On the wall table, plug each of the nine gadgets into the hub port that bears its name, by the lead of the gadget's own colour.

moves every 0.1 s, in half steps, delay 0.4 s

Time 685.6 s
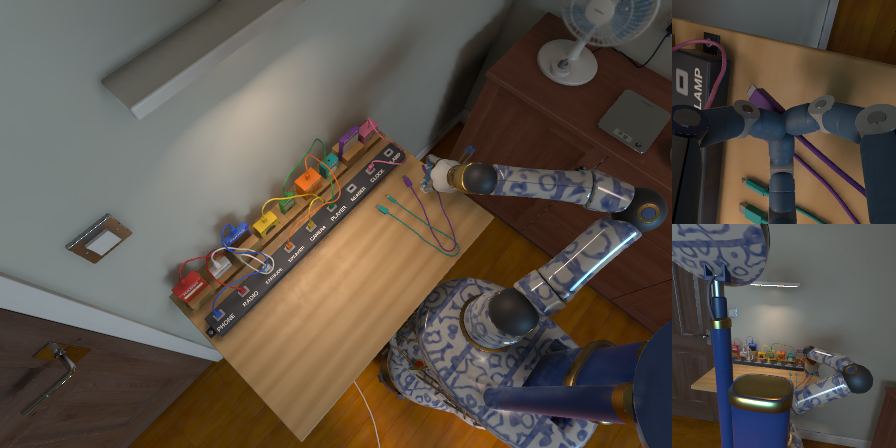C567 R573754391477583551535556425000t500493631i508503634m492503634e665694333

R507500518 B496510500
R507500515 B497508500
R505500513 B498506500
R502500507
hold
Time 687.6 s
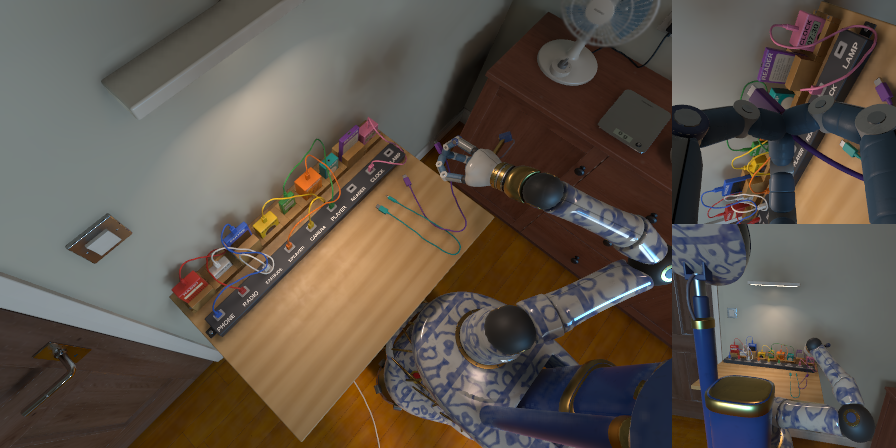C567 R571707380434540564515590459000t500493631i508503634m492503634e681714311

R491370458532482536500e500476489
R491368458532484533500e494458486
R491370461529486531500e489462503
R491368463526488528500e479456516
R492364465523492525500e477434495
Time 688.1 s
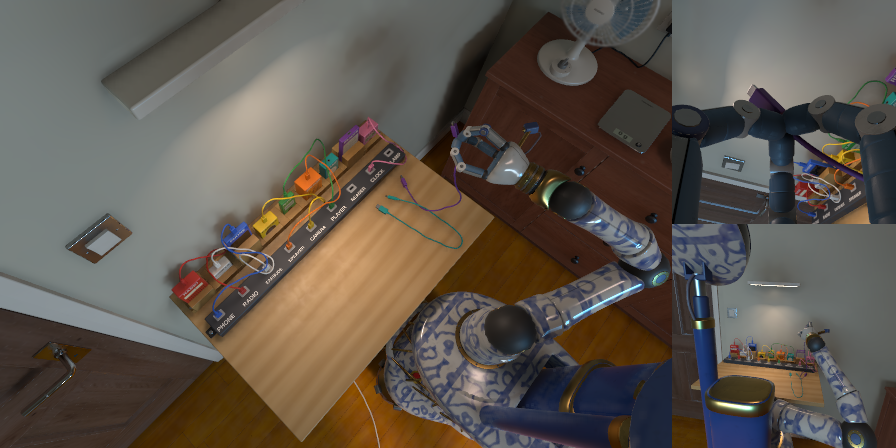C567 R568669367416489554483598493000t500493631i508503634m492503634e683721312

R492362468520494519500e475408459
R494364472517494517500e468396436
R495374482514494514500e459396419
R500388489512496511500e450404419
R501412493e455430443
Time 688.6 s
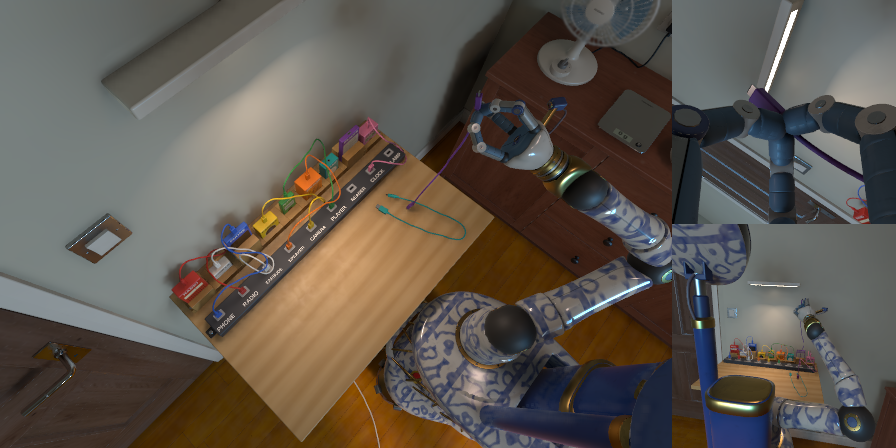C567 R565633356418459540461591513000t500493631i508503634m492503634e678704308

R503436500503500506500e465456467
R501466501e483480489
Re496496502
Re502504507
hold
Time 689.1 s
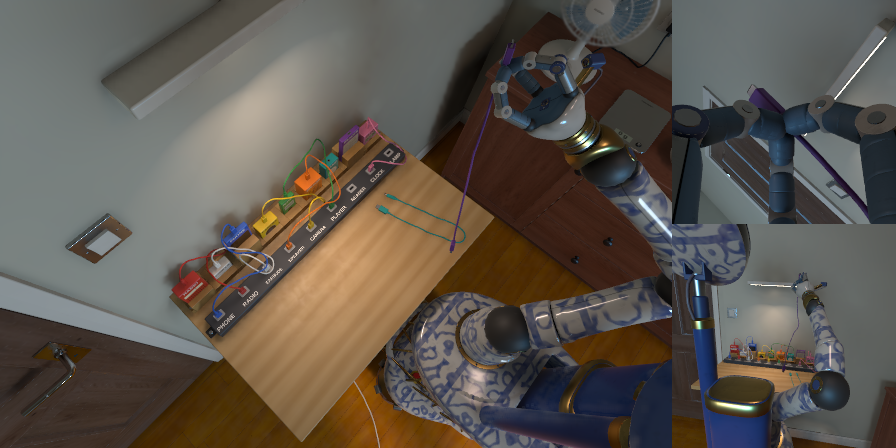C567 R564607352420449533453586520000t500493631i508503634m492503634e668683290

hold
R501498501
hold
hold
R500500500
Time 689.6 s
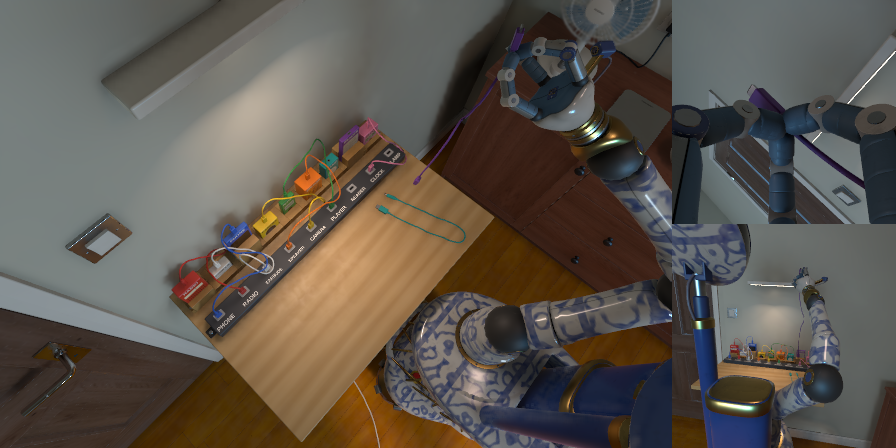C567 R564603352421448533452585520000t500493631i508503634m492503634e666681288

hold
hold
hold
hold
hold
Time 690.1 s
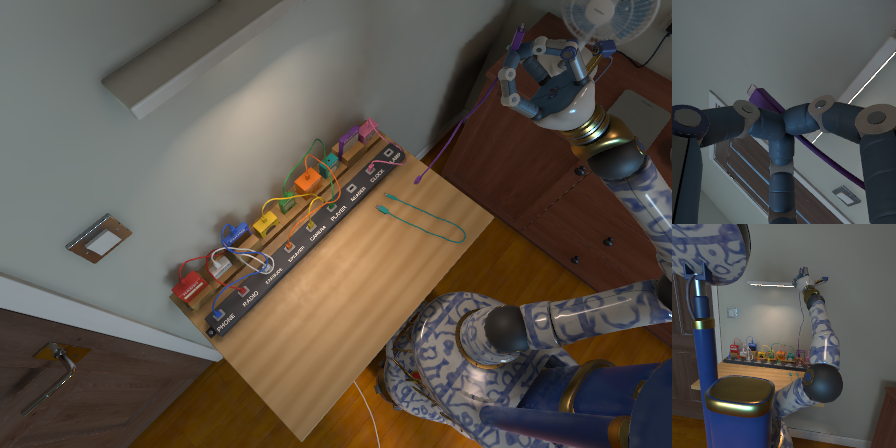C567 R564603352421448533452585520000t500493631i508503634m492503634e666681288

hold
hold
hold
hold
hold
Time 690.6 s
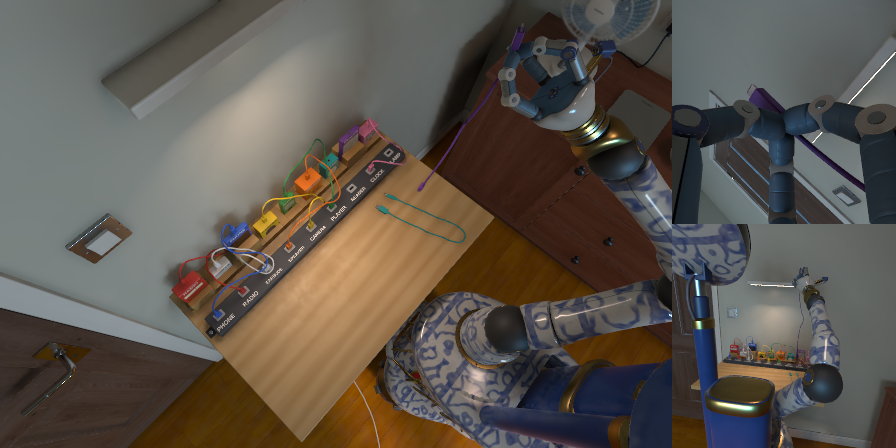C567 R564603352421448533452585520000t500493631i508503634m492503634e666681288

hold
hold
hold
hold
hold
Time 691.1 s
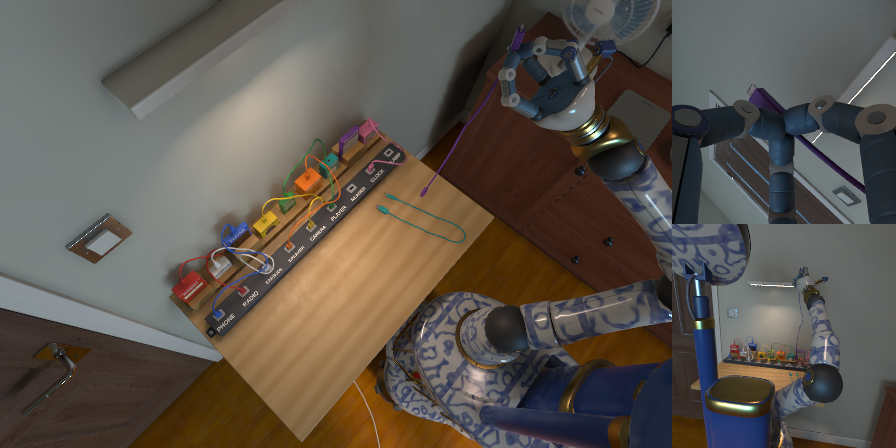C567 R564603352421448533452585520000t500493631i508503634m492503634e666681288

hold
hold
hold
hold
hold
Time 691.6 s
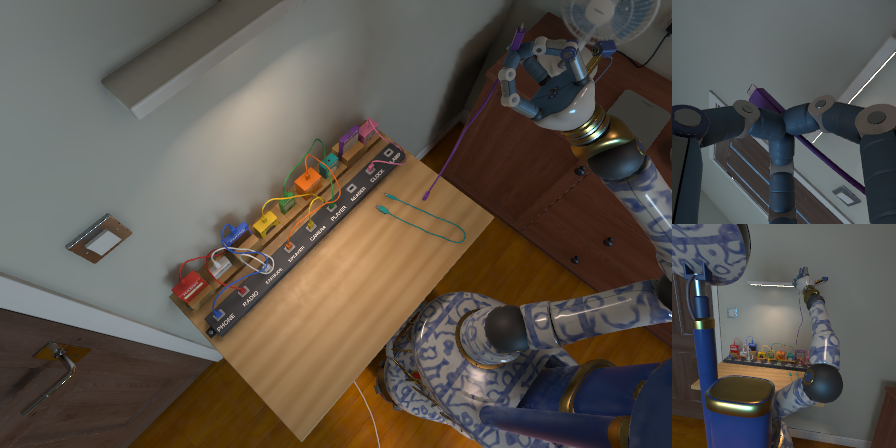C567 R564603352421448533452585520000t500493631i508503634m492503634e666681288

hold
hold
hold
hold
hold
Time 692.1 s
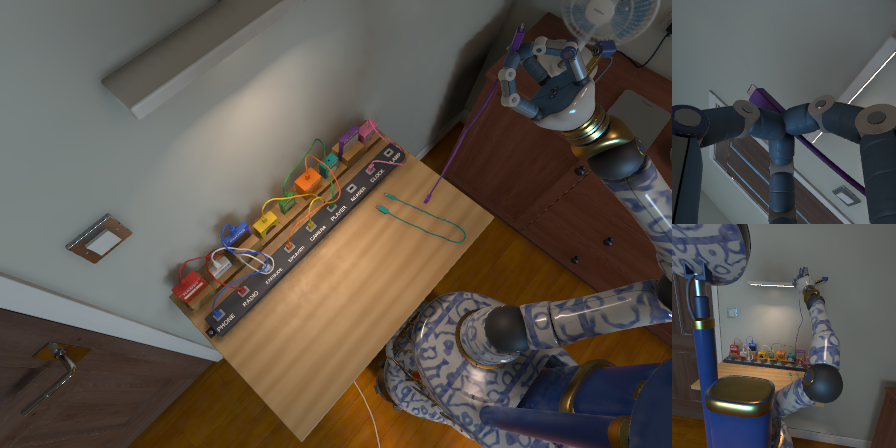C567 R564603352421448533452585520000t500493631i508503634m492503634e666681288

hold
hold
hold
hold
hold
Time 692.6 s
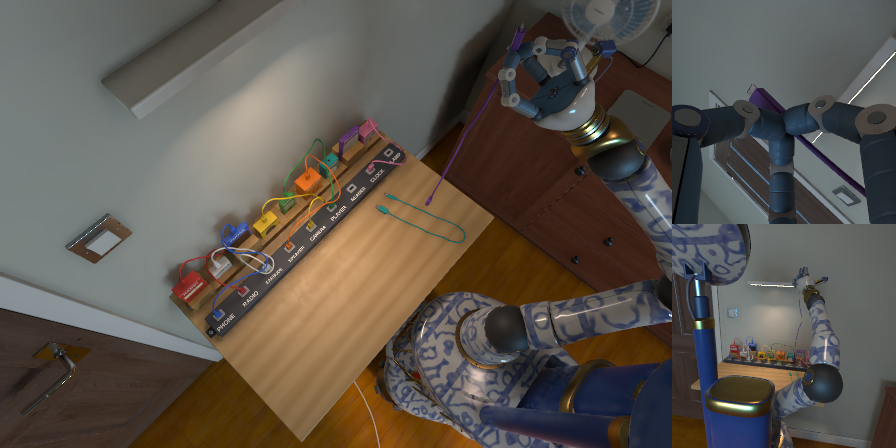C567 R564603352421448533452585520000t500493631i508503634m492503634e666681288

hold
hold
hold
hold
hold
